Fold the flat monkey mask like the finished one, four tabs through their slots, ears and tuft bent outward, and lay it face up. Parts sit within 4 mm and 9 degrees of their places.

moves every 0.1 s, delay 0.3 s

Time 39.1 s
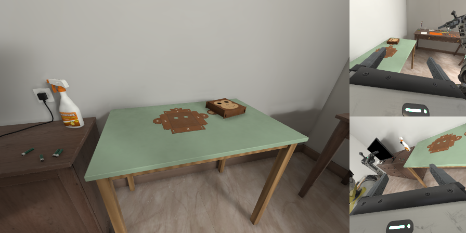C527 R572516288420523555559537572110e625564219 L432512293584512554550523416110e386578258 E511527

hold
R500498500 L500498500
R500493500e500493500 L500493500e500493500
R500486500e500486500 L500486500e501486500
R500480500e500480500 L500480500e500480500
R500475500e502475500 L500475500e497475501
R500474500e502474500 L500474500e497474501
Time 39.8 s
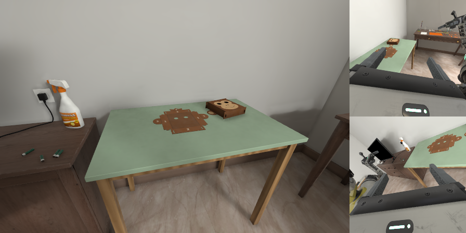C527 R572516288420523555559537572110e625564219 L432512293584512553550522416110e386578258 E511527

R500478500e500477500 L500478500e499478500
R500480500e500480500 L500480500e501480500
R500480500e500480500 L500480500e501480500
R500479500e500480500 L500479500e500480500
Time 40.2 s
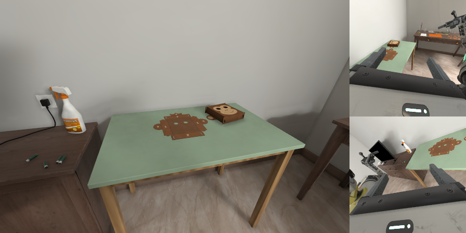C527 R572514288420523555560537572110e625563219 L432510293584513553550523416110e385577258 E511527

R500480500e500480500 L500480500e500480499
R500479500e500480500 L500480500e500480500
R500480500e500481500 L500481500e501481500
R500481500e500481500 L500480500e501480500
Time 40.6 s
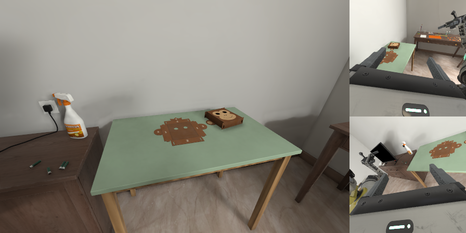C527 R572514288420523555559537572110e625563219 L432511293584512553550523416110e385577258 E511527

R500480500e500480500 L500480500e500480500
R500482500e499482500 L500482500e501482500
R500488500e497488500 L500487500e504487499
R500495500
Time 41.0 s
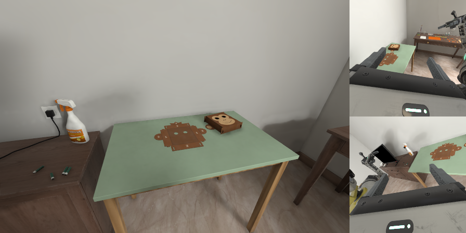C527 R572515288420523555559537572110e625563219 L432511293584513553550523416110e385577258 E511527

hold
hold
hold
hold
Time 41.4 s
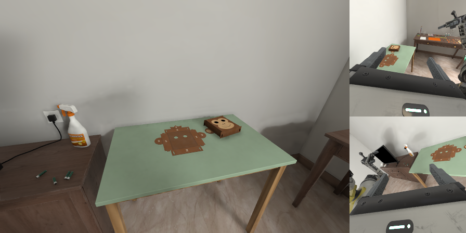C527 R572517288420523555559537572110e624564219 L432513293584513554550523416110e387578258 E511527

B501500499
B506500492
B517500478
B530499462
R501501502 B541498448
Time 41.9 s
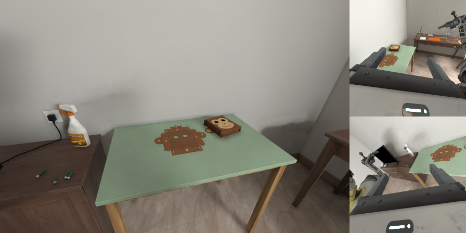C527 R572516288420523555559537572110e625564219 L432512293584512554550523416110e386578258 E511527

L502500503 B549497438
R501500500 B555497431
B557496428
B555496429
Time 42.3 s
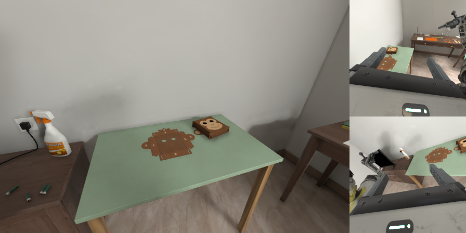C527 R572516288420523555560537571110e625564219 L432512293584512554550523416110e387578258 E511527

R501500499 B550497435
B543498445
B534498457
L499500498 B522499471
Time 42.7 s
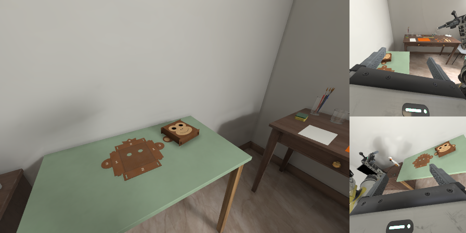C527 R572516288420523555560537571110e625564218 L433512294584513553550522416110e386577258 E511527

R499499499 B509500487
R498499499 L498499497 B502500502
B502500515
B506500526
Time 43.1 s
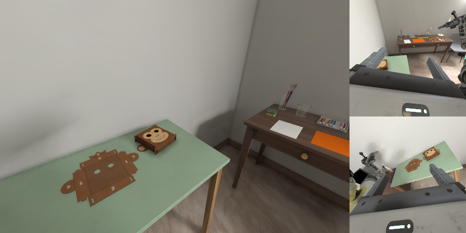C527 R572516288420523555559537571110e624564218 L432512294584513553550522416110e386577257 E511527

R500500502 B509500535
L499501500 B512501545
B514501554
R499500501 B516501562
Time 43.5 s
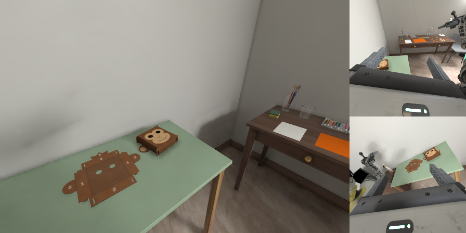C527 R572516288420523555560537572110e624564219 L432512293584512553550523416110e386578258 E511527

B517501568
B518501573
L499500500 B519501577
B520501580
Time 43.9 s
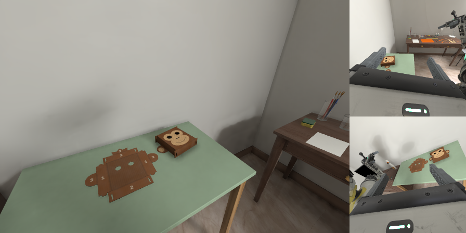C527 R572516288420523555559537572110e625563219 L432513293584512554550523416110e387578258 E511527

B520502582
B519502581
B519502579
R500500500 B519501575
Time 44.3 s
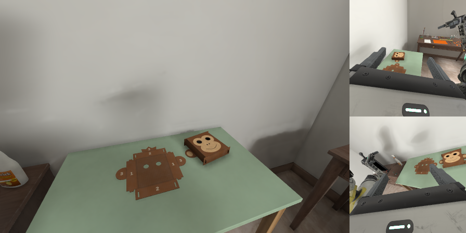C527 R572516288420523555559537572110e625563219 L432512293584512554550523416110e386578258 E511527

B518501571
B516501565
B514501558
R500500499 B511501549
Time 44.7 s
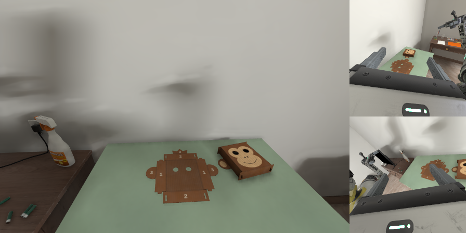C527 R572516288420523555559537572110e625563219 L432512293584512554550523417110e386578258 E511527

B509500539
L501499500 B507500529
R501500499 B505500519
B502500509
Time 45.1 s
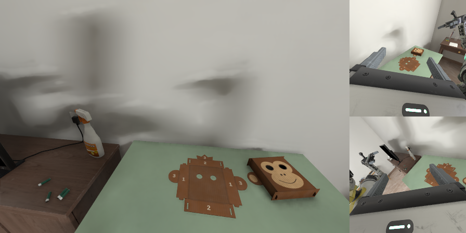C527 R572516288420523555559537572110e625563218 L432512293584512554550523416110e386578258 E511527

L500500500
hold
hold
R500500500
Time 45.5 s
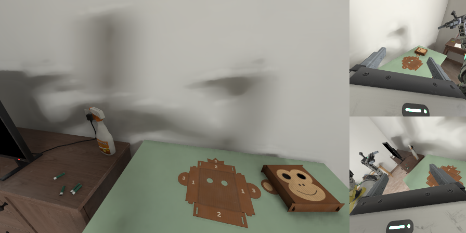C527 R572516288420523555559537572110e625564218 L432512293584512554550522416110e386577258 E511527

hold
hold
hold
E494507
E475528
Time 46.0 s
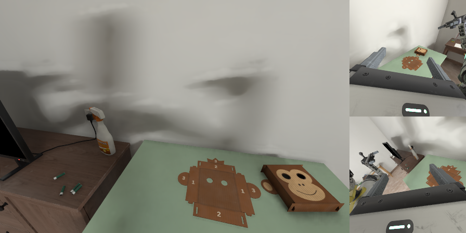C527 R572516288420523555559537572110e625564219 L432512293584512554550523416110e386578258 E511527

E450555
E432574
E433573
E453551
hold
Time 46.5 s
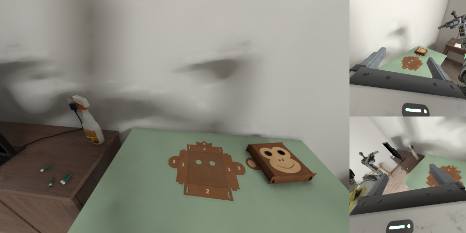C535 R564513297414523545551537578110e625561234 L425509286577512563560523423110e383574245 E505535

hold
hold
hold
hold
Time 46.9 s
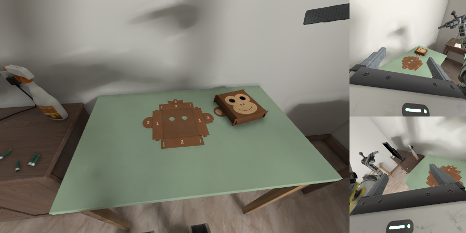C547 R549509311407523528534537586110e621556261 L415505272563512577574523436110e382570224 E493547

hold
R499505502500499497500 L504502504499503501500
R499512505500499494497 L510506510498507503497
R497524511499498489500 L519512519495512506500
R496534517499496484497 L527519527493517509494
R495542521500495481500 L532527534490518509500
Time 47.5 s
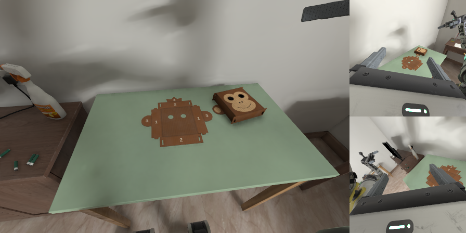C548 R549509311407524527534536587110e621556262 L415505273564513576573523435110e382570224 E493547

R494547524501496481497 L533534538488517508497
R494549525502497485500 L531539540488513507500
R494548526502497489497 L527541541490509505497
R493545525501498494500 L523542540492505502500
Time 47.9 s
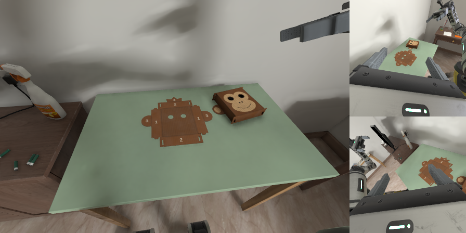C548 R547522318413543522536529589104e624548261 L425513283576528558554522419104e379564224 E493547

R493542523501498497497 L520542539494502501497
R493543523500498498500 L519543539496501500500e502502521
R492543524500499498497 L519544540497501499497e510519531
R492543524499499498500 L521545542e516528535
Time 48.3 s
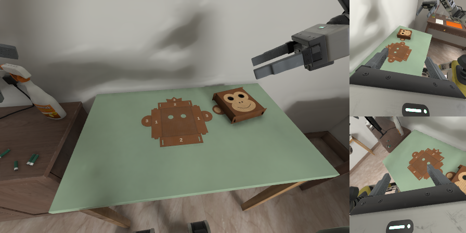C548 R544543328420557519536521591098e623546265 L437530300582541541540511409098e374553225 E493547

R493543523499498497497 L522545541499501499500
R494542522499495495500 L523546539499502500500
R494541521499494493500 L523547538499503501495
R494540521500492492500 L524548537498504502500
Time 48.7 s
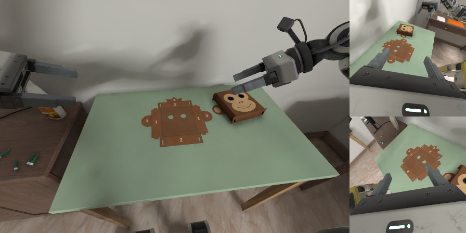C548 R541561338421559517534520592092e617555271 L445548317583542537538506408092e377558237 E493547

R494540520501490491495 L525550535497505503497
R495540519503488490500 L525551532497506505500
R495539519504486490500 L524553530496506506500
R495539520505485490500 L523554528496507508500
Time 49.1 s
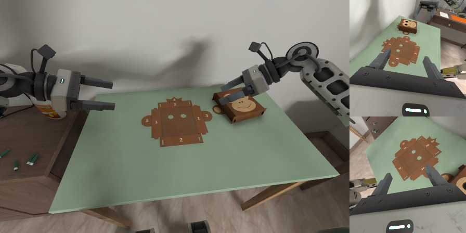C548 R538579347426566509528518594089e608562280 L454568333584544532533504406087e388569251 E493547

R495540520506484490496 L521555527496508509496
R496537519506485491500 L518550524497507509500
R497532517506486491500 L513542520498506509500
R498524512506490493500 L508530515499505508500
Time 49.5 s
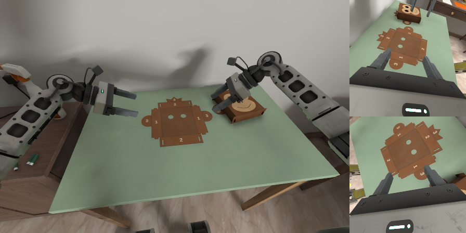C548 R536595356435576499510510599084e597565290 L464590346583552520523501403084e401573266 E493547

R498516508504493495500 L505519509500503506500
R500508504 L502509504
R499502502501499499500
hold
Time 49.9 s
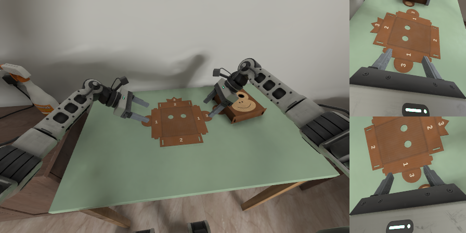C548 R534609363446584493490502600080e586564298 L470608355578562510513499401080e414571278 E493547

hold
hold
L500507500
L500514499
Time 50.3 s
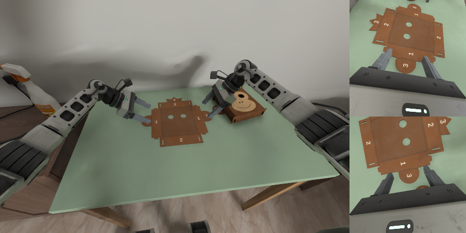C548 R534611364448585493487500599080e584564299 L471611356576564510512500401080e416571280 E493547

L500518498
L500517499
L500514500
L500509500
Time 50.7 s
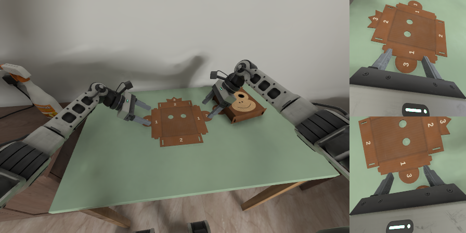C548 R534611364448585493487500599080e584564299 L471614356576564510513500401080e417571280 E493547

L500504500
L500502500500499500497
hold
R500500500 L500502500500500501497
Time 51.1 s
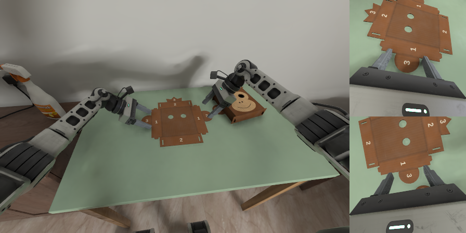C548 R534611364448585493487500599080e584564299 L471619356576564510513500401080e419573280 E493547

hold
L500502500500500501497
hold
L500502500500500500497
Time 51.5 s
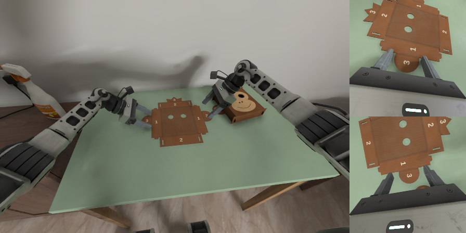C547 R534611364448585493487500599080e584564299 L471619355576564510513500401074e419573280 E493547

hold
L500502500500500500497
hold
L500502500500500501497
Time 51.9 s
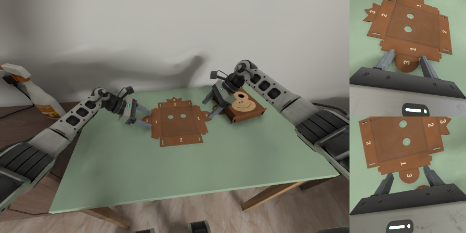C547 R534611364448585493487500599080e584564299 L471619355576564510513500401069e419572280 E493547

hold
hold
hold
R499497499 L499498500503500500500
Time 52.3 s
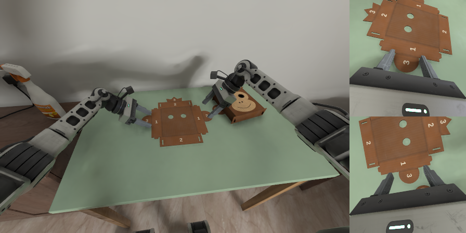C547 R534611364448585493487500599080e584564299 L471619355576564509513500401067e419572280 E493547

R496494498500500501500 L496494499505500501500
R487494495501500502500 L487492496506499501500
R479498493501500504500 L480492493506500500500
R477506493502499510500 L479495493504500500500
R479512494504499515500 L484497495503500500500
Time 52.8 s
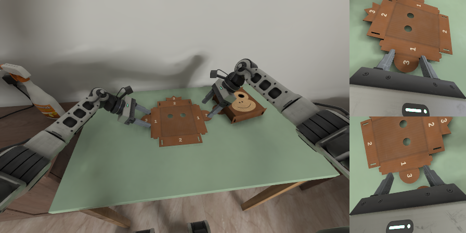C548 R533610363447585493487500599080e585564299 L469617355575565512513504401067e417573278 E493547

R484516496505499517500 L488498496502500500500
R487514497505499516500 L490498496
R491511498505499512500 L493498497501500500500
R494507499504499508500 L496499499
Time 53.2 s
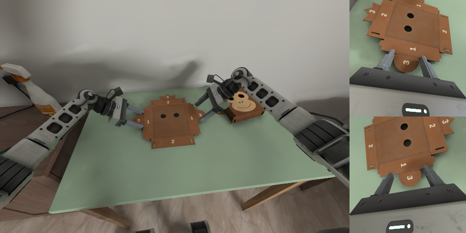C548 R524613360434575496487494599080e585569295 L461616352575564517513510401067e409574273 E493547

R498504500502500504500 L498499500
R499501500
hold
hold
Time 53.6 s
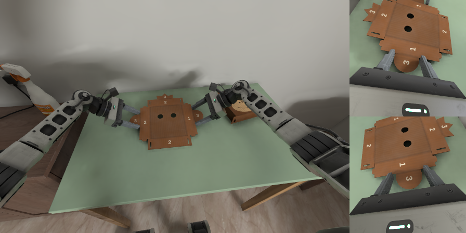C548 R520617359423564499487486598080e584575291 L459615351575564518513511402067e407574271 E493547

hold
hold
R500500501499499501497
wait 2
R500500500500500500497
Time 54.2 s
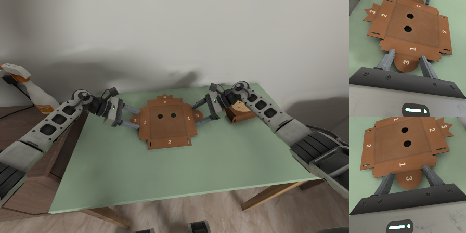C548 R520617359423564499487486598080e584575291 L459615351575564517513511402067e407574271 E493547

hold
R500500500500500500497
hold
R500500500500500500497
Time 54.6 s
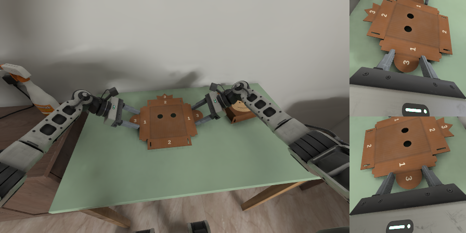C548 R520617360423563498487486598074e583575292 L459615351575564517513511402067e407574271 E493547

hold
R500500500500500500497
L500500500501500500500
hold
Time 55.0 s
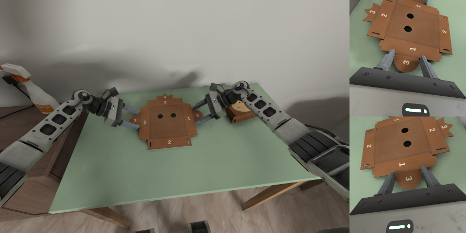C548 R520617360422563498487486598068e583575292 L459615351575564517513511402067e407574271 E493547

L500500500500500500507
hold
L500501500
L500505501502500501500
